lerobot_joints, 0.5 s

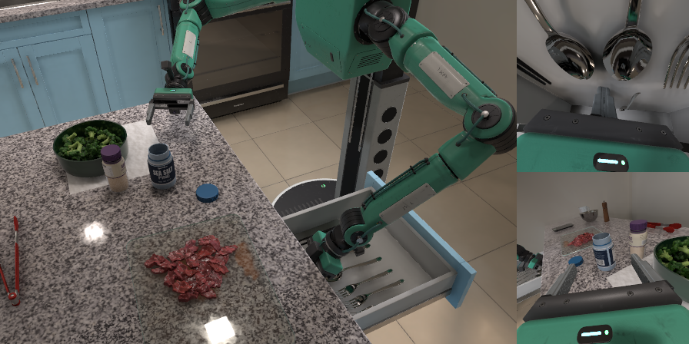R joints 69 33 -90 95 -60 -2 -49, 668 49 247, 46 87 -15, 88 -47 0, 100. L joints 43 84 -87 98 66 -9 13, 502 544 15, 60 -17 -78, 28 96 0, 0. Torso joints 691. Camera 914 1174 994, -33 -69 -64, -90 43 0
{"right_j1.pos": 68.7, "right_j2.pos": 33.1, "right_j3.pos": -90.3, "right_j4.pos": 95.4, "right_j5.pos": -59.6, "right_j6.pos": -2.5, "right_j7.pos": -49.1, "right_grip.pos": 91, "left_j1.pos": 43.2, "left_j2.pos": 84.3, "left_j3.pos": -87.3, "left_j4.pos": 97.8, "left_j5.pos": 66.1, "left_j6.pos": -8.6, "left_j7.pos": 12.6, "left_grip.pos": 0, "t1.pos": 691.5}

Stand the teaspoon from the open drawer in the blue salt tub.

{"right_j1.pos": 68.7, "right_j2.pos": 33.1, "right_j3.pos": -90.3, "right_j4.pos": 95.4, "right_j5.pos": -59.6, "right_j6.pos": -2.5, "right_j7.pos": -49.1, "right_grip.pos": 91, "left_j1.pos": 39.8, "left_j2.pos": 87.9, "left_j3.pos": -85.0, "left_j4.pos": 99.7, "left_j5.pos": 57.1, "left_j6.pos": -4.5, "left_j7.pos": 23.1, "left_grip.pos": 25, "t1.pos": 691.5}
